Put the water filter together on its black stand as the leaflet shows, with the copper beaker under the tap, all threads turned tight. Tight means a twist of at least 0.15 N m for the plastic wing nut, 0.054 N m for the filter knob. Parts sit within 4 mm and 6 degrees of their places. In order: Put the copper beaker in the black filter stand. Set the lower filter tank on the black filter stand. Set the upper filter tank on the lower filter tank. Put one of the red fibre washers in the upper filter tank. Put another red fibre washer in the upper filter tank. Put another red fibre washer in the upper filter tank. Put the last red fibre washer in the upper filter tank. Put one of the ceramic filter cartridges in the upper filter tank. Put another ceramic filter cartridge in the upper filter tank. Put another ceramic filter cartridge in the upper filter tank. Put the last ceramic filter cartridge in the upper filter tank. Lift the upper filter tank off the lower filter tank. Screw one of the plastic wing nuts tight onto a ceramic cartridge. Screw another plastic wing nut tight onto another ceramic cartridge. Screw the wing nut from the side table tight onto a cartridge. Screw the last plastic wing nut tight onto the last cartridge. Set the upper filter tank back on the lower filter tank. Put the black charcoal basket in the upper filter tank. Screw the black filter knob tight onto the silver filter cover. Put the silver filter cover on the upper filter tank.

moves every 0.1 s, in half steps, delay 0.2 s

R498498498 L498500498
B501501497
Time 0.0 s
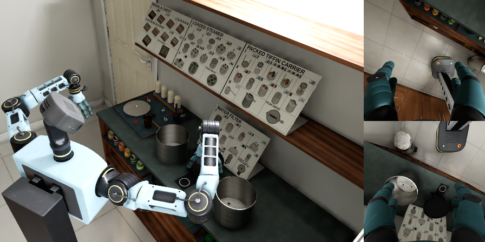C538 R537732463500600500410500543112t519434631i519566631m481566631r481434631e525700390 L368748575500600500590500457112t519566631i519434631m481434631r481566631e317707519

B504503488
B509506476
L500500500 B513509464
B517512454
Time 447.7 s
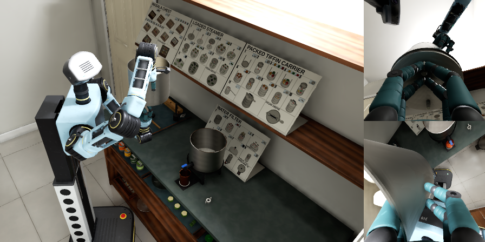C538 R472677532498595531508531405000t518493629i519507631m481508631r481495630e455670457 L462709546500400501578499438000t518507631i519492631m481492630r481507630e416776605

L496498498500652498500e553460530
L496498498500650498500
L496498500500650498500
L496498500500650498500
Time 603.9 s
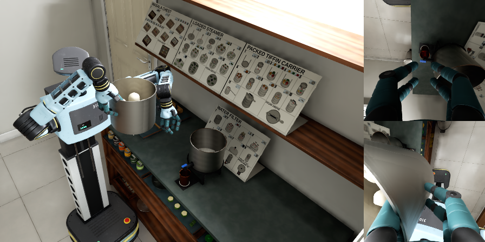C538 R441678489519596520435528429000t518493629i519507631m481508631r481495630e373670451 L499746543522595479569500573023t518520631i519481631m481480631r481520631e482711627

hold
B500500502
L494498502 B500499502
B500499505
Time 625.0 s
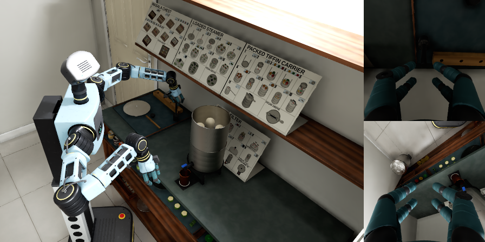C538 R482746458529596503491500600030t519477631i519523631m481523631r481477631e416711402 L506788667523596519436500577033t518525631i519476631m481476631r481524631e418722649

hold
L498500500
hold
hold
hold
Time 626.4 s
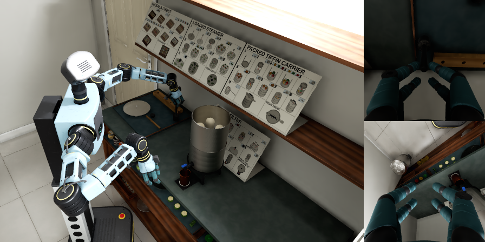C538 R482746458529596503491500600030t519477631i519523631m481523631r481477631e416711402 L507791668523596519436500577014t518515631i519485631m481486631r481516631e419723649

Lt501500500i500500499m500506500r500495500
Li500500499m500506499r500495500
Lt500501499m500504500r500495500
Lr500495500
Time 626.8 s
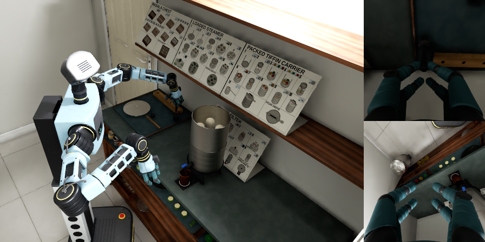C538 R482746458530596503491500600030t519477631i519523631m481523631r481477631e416711402 L507790668523596519436500577012t519513632i519485632m481493631r481510631e419723649

Lt500497499i500504499m500503499r500497499
Lt500493498i500509497m500508496r500493496
Lt500491497i500513495m500513493r500489494
Lt500491497i500514495m500513493r500488494
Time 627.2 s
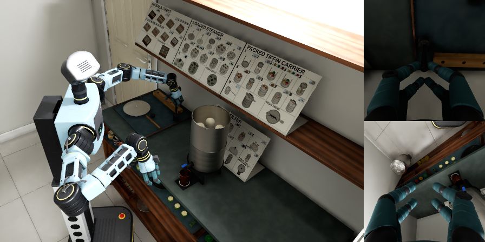C538 R482746458529596503491500600030t519477631i519523631m481523631r481477631e416711402 L507791668523596519436500577011t519513631i519486631m481494632r481508632e419723649

hold
hold
L498490498
L498484498
L496470494500502500500
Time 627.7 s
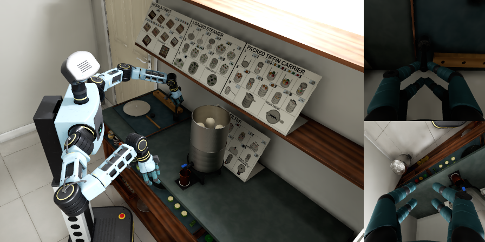C538 R482746458529596503491500600030t519477631i519523631m481523631r481477631e416711402 L507791668523596519436500577009t519511631i519487631m481496631r481507631e419723649

L490462486
L483456470500508500500
L473458449500512500500
L466460419500520500500
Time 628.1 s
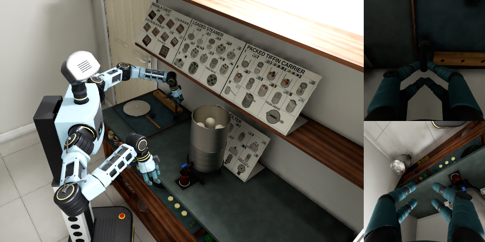C538 R482746459529596503491500600030t519477631i519523631m481523631r481477631e416711402 L507787667523596519436500577009t519511631i519487631m481496631r481507631e418722649

L465462393500526500500
L470458375500530500500
L478454365498532502500
L484450361498534502500
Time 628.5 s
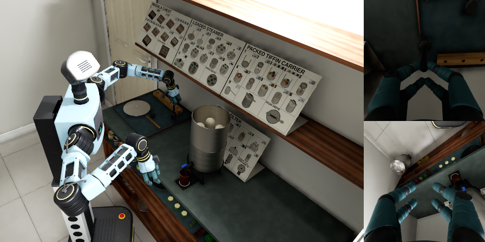C538 R482746459529596503491500600030t519477631i519523631m481523631r481477631e416711402 L502780655525595517444500583009t519511631i519486631m481496631r481507631e412720652

L488450360498534502500
L490448358498534500500e534490489
L490448360498532500500e542488485
L492446368500532500500
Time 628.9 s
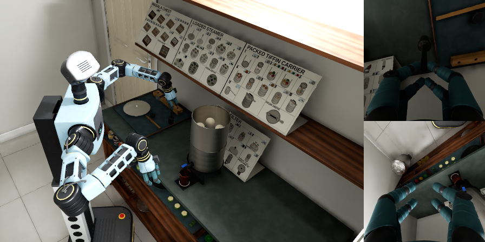C538 R482746458529596503491500600030t519477631i519523631m481523631r481477631e416711402 L499772633527595512461500592009t519511631i519487631m481496631r481507631e412719652

L493442378500532502500
L499428394500532502500
L502412412498532502500
L510390440498532500500
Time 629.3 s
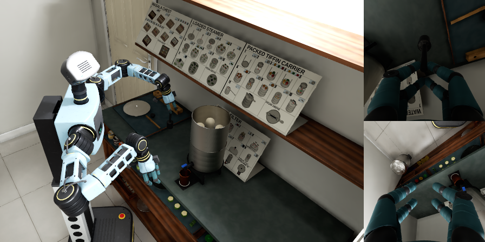C538 R482746458529596503491500600030t519477631i519523631m481523631r481477631e416711402 L498763610529595507478499598009t519511631i519487631m481496631r481507631e419717649

L515374462498532500500
L521360481500534500500
L522356487500534500500
L524354489500532500500
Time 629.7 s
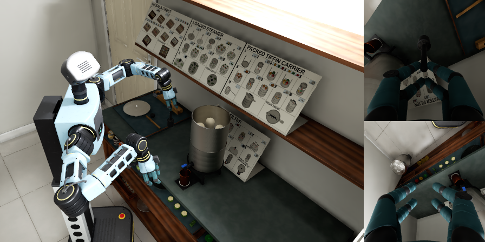C538 R482746458529596503491500600030t519477631i519523631m481523631r481477631e416711402 L500747598530596501497500600009t519511631i519487631m481496631r481507631e427713645

L522354489500532500500e539438459
L522354489500532500500e539428451
L522354489500532498500e527414449
L520360489500532498500e520404443
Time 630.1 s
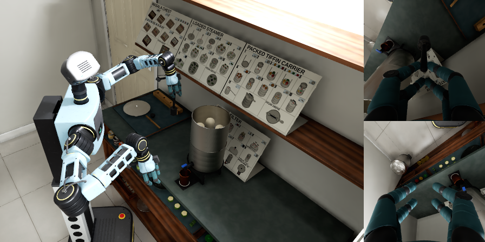C538 R482746458530596503491500600030t519477631i519523631m481523631r481477631e416711402 L504722595529596495516500599009t519511631i519487631m481496631r481507631e434704639

L520364489500530498500e510398436
L518372491500528498500e508402428
L516382492500524498500e508412420
L512408494500518498500
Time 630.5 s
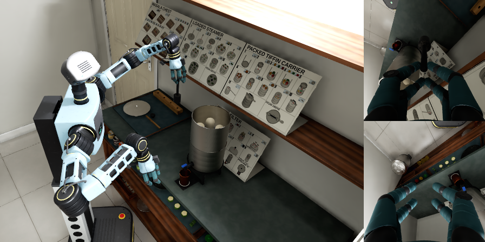C538 R482746458529596503491500600030t519477631i519523631m481523631r481477631e416711402 L509699593527596490535500594009t519511631i519487631m481496631r481507631e438689630

L508436496500512498500
L504466500
L500484502
hold
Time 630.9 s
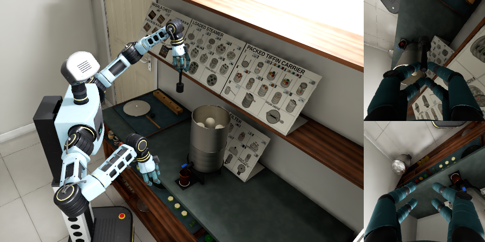C538 R482746458529596503491500600030t519477631i519523631m481523631r481477631e416711402 L511682592525596486546501589009t519511631i519487631m481496631r481507631e440676618

hold
L496500502
hold
hold
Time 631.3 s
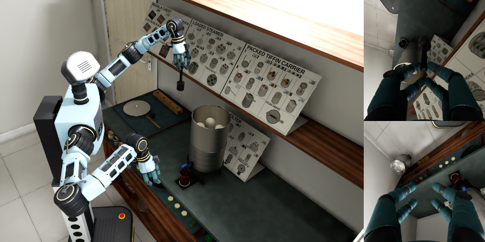C538 R482746458529596503491500600030t519477631i519523631m481523631r481477631e416711402 L512680592526596486547500588009t519511631i519486631m481496631r481507631e440675616

hold
L496500502
hold
hold
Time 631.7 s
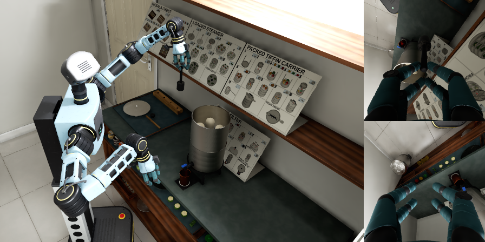C538 R482746458529596503491500600030t519477631i519523631m481523631r481477631e416711402 L512680592526596486547500588009t519511631i519486631m481496631r481507631e440675616

hold
B502498500
B507490500
B515479499
B523468499
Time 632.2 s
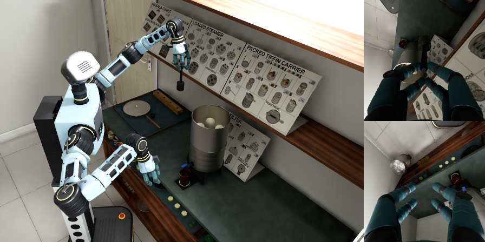C538 R482746458530596503491500600030t519477631i519523631m481523631r481477631e416711402 L512680592526596486547500588009t519511631i519486631m481496631r481507631e440675616

L508500484502502500500i501514494 B530460499
B534453499
B537448499
B539446499
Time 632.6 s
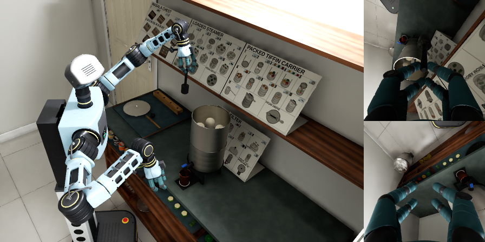C538 R491746448530595502491501600030t519477631i519523631m481523631r481477631e425711391 L521680582526595486547500588009t519511631i519487631m481496631r481507631e450675605

B539447499
B536450498
B532456498
B526464499
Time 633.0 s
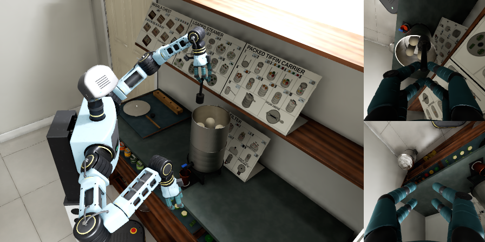C538 R510746426529596503491500600030t519477631i519523631m481523631r481477631e443711371 L540680560526596486548500588009t519511631i519487631m481496631r481507631e468675585

B519474500
B511484500
hold
hold
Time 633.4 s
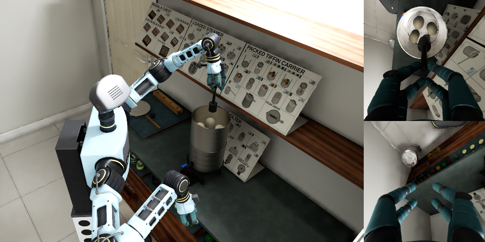C538 R523747411529596503492500600030t519477631i519523631m481523631r481477631e455711356 L553680544526596486548500587009t519511631i519487631m481496631r481507631e481675571

hold
hold
hold
hold
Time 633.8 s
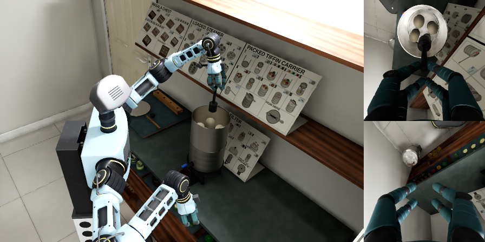C538 R522746411530595502492500600030t519477631i519523631m481523631r481477631e456711355 L553680545526595486548500587009t519511631i519487631m481496631r481507631e482675569

hold
hold
hold
hold
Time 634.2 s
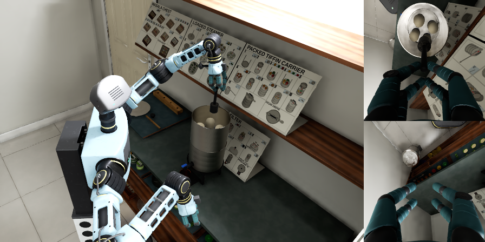C538 R523746410529596502492500600030t519477631i519523631m481523631r481477631e456711354 L554680543526596486548500587009t519511631i519487631m481496631r481507631e482675569

hold
hold
L498510500i501514494
L494522498i501514494
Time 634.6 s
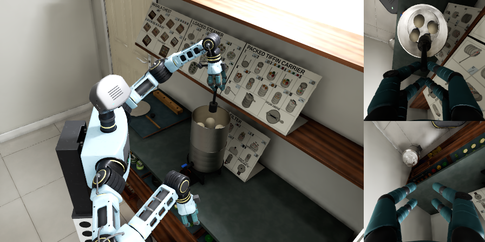C538 R523746411530596502492500600030t519477631i519523631m481523631r481477631e456711354 L553680544526595486548500587009t519511631i519487631m481496631r481507631e482675569

L492548498i501514494
L490572498i501514494
L492590498i501514494
L494594498i501514494
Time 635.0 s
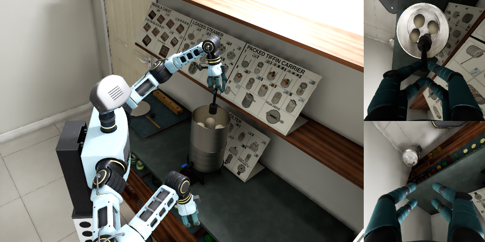C538 R523746410529596502492500600030t519477631i519523631m481523631r481477631e456711354 L553683543526595486548500587009t519511631i519487631m481496631r481507631e482677572

L496594500i501514494
L496594500i501514494
L494596500i501514494
L494600500i501514494
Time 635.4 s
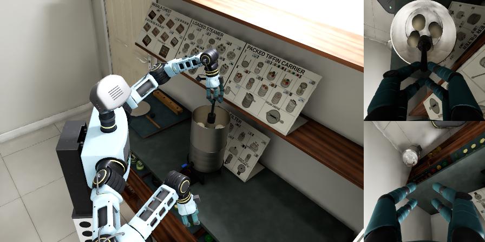C538 R523746411529596502492500600030t519477631i519523631m481523631r481477631e456711354 L553699543526595486548499588009t519511631i519487631m481496631r481507631e480686581

L496596502i501514494
L496590502i501514494
L498572502i501514494
L496556502i501514494
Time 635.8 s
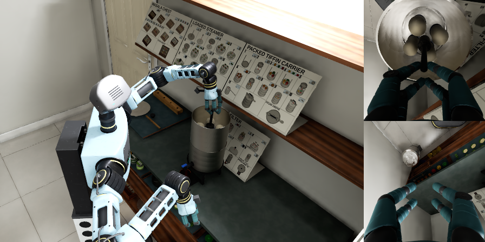C538 R523746410529596502492500600030t519477631i519523631m481523631r481477631e456711354 L553716543526595486548500588009t519511631i519487631m481496631r481507631e478694587

L496540500i502514494
L496530500i502514494
L498522500i502514494
L498514500i502514494
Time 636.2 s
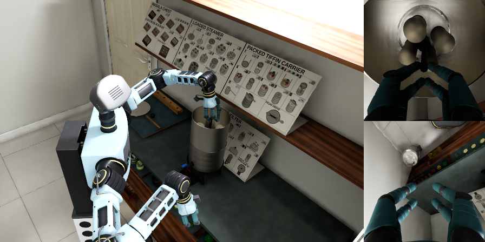C538 R523746410529596502492500600030t519477631i519523631m481523631r481477631e456711354 L553727543526596486548500588009t519511631i519487631m481496631r481507631e477698590

Li502514494
Li502514494
Li502514494
Li502514494
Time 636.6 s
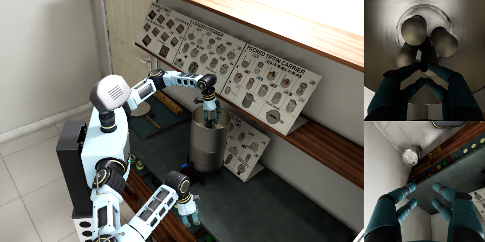C538 R523746410529596502492500600030t519477631i519523631m481523631r481477631e456711354 L553730543526596486548500587009t519511631i519487631m481496631r481507631e477700591

Li502514494
Li502514494
Li502514494
Li502514494
Li502514494
Li502514494
Li502514494
Li502514494
Li502514494
Li502514494
Li502514494
Lt500496498i501507497m500506497r500494497
Lt501500500i500499500m500501500r500501500
Lt500502500i500498500m500498500r500502500
Lt500504500i500496500m500496500r500504500
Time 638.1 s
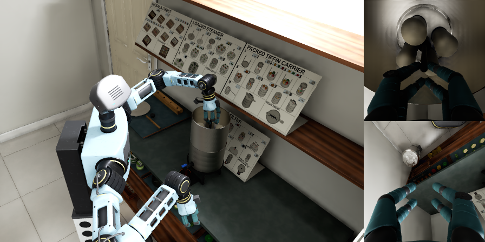C538 R523746410529596502492500600030t519477631i519523631m481523631r481477631e456711354 L553730543526596486548500587009t519512631i519487631m481496631r481507631e477700591

Lt499511500i500490500m500485500r500512500
Lt500512500i500490500m500484500r500513500
Lt500507500i500495500m500486500r500511500
hold
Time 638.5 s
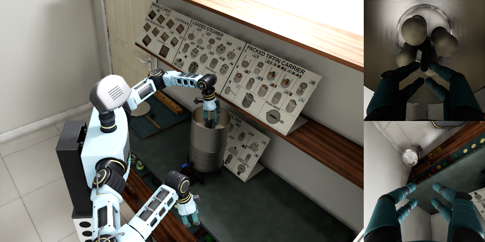C538 R523746410530596502492500600030t519477631i519523631m481523631r481477631e456711354 L553730543526596486548500587018t519516631i519482631m481491631r481512631e477700591

hold
hold
hold
hold
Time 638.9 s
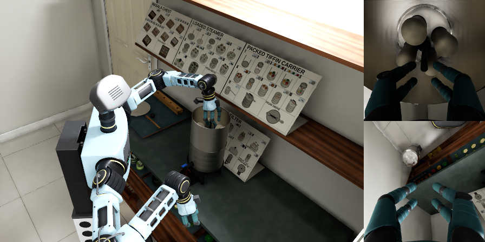C538 R523746410529596502492500600030t519477631i519523631m481523631r481477631e456711354 L553730543526596486548500587031t519524631i519477631m481477631r481523631e477700591

L496490502t500502500i500498500m500498500r500503500
L496480500
L496460500m500498500
L492444496
L486426492e504464484
L480418485
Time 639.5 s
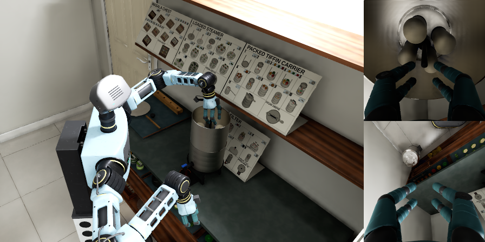C538 R523746410529596502492500600030t519477631i519523631m481523631r481477631e456711354 L553726543526596486548500587034t519526631i519475631m481475631r481525631e477699590

L478428483
L478448485
L486470492
L492486498
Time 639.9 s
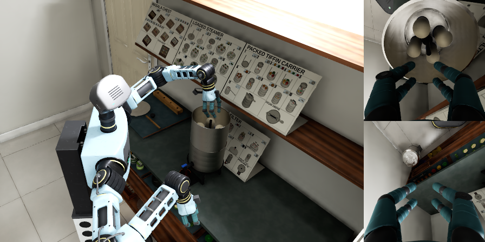C538 R523746410530596502492500600030t519477631i519523631m481523631r481477631e456711354 L550714540526596486548500587035t519526631i519475631m481475631r481526631e478693588

hold
hold
hold
hold
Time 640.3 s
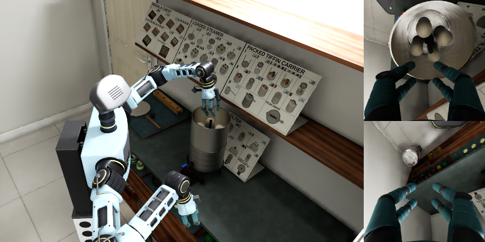C538 R523746410529596502492500600030t519477631i519523631m481523631r481477631e456711354 L549711540526596486548500587035t519526631i519475631m481475631r481526631e478691587

B498504504
B494514515
B487528531
B480540546
B475549555
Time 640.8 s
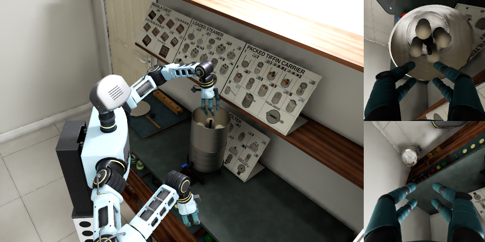C538 R523747413529596503490499600030t519477631i519523631m481523631r481477631e457711357 L547711542526596487547499588035t519526631i519475631m481475631r481526631e475691590

B474552558
B476550555
B480541547
B485529533
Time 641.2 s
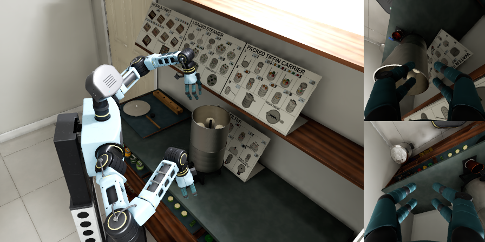C538 R520746448529595507476501597030t519477631i519523631m481523631r481477631e463711381 L524711580528595490534500594035t519526631i519475631m481475631r481526631e446691614

B493514517
hold
hold
hold
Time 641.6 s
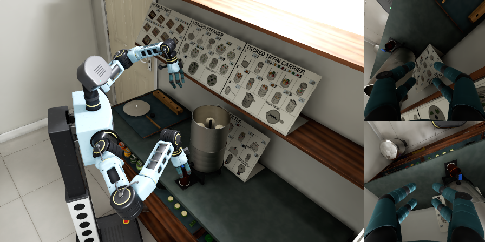C538 R514745471528595509466501594030t519477631i519523631m481523631r481477631e465712398 L505711602529595492524500597035t519526631i519475631m481475631r481526631e426691628

hold
L488498508
hold
hold
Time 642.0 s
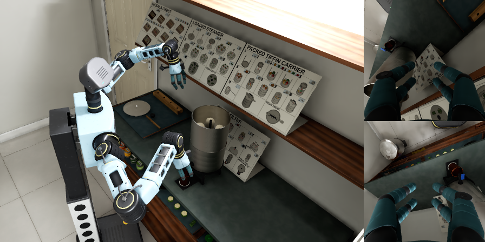C538 R516746468528596510466500594030t519477631i519523631m481523631r481477631e465711398 L508711600528596493524500597035t519526631i519475631m481475631r481526631e426691628

hold
hold
hold
hold
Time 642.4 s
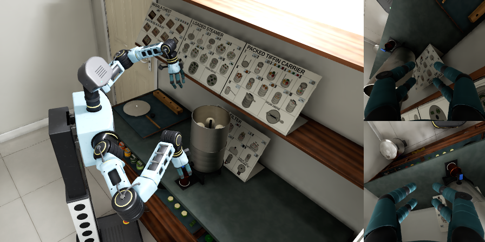C538 R515746470528596510466500594030t519477631i519523631m481523631r481477631e465711398 L507711601529595493524500597035t519526631i519475631m481475631r481526631e426691628

hold
L492510508500498500500
L488522516500494502500
L475546533500488504500
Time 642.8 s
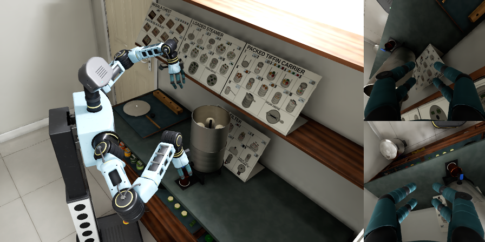C538 R515746469528596510466500594030t519477631i519523631m481523631r481477631e465711398 L507711601529596493524500597035t519526631i519475631m481475631r481526631e426691628

L465566551502482506500
L454586567502478508500
L448600575502474510500
L444608580500472510500
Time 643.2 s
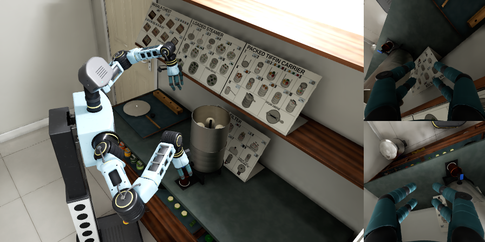C538 R516746469528596510466500594030t519477631i519523631m481523631r481477631e465711398 L504718605527596495518500598035t519526631i519475631m481475631r481526631e422694631

L444610580500472510500
L444610580500472510500
L444608580500470512500
L444608578500470512500
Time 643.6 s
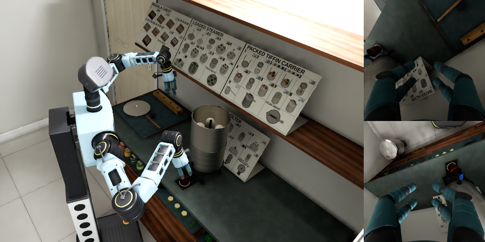C538 R515746469528596510466500594030t519477631i519523631m481523631r481477631e465711398 L495735618523597499503500600035t519526631i519475631m481475631r481526631e411702637

L444608578500472512500
L446606576500472510500
L446602576500474510500
L448602577500472510500
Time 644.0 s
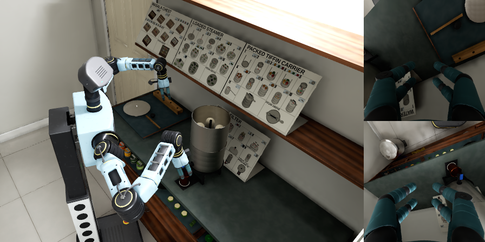C538 R515746469528596510466500594030t519477631i519523631m481523631r481477631e465711398 L486754632516599502486501599035t519526631i519475631m481475631r481526631e401709639

L446606578498472510500
L446608578498472508500
L444608580498472508500e488516502
L444608580498472508500e498514500
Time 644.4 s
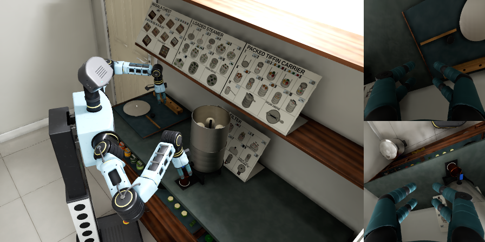C538 R515746469528596510466500594030t519477631i519523631m481523631r481477631e465711398 L477772645510599503470501595035t519526631i519475631m481475631r481526631e395713639

L444606580498472510500
L448600575498472508500
L454590567498476508500
L467568551498482504500
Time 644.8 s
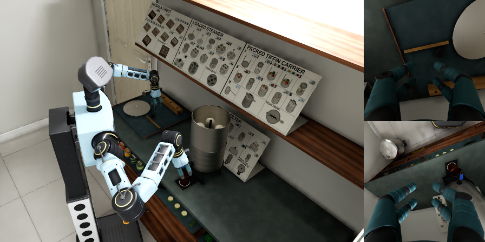C538 R515746470528596510466500594030t519477631i519523631m481523631r481477631e465711398 L468791659504600501455501589035t519526631i519475631m481475631r481526631e394716639

L475546535498488504500
L485524518
L494508506502496500500
hold
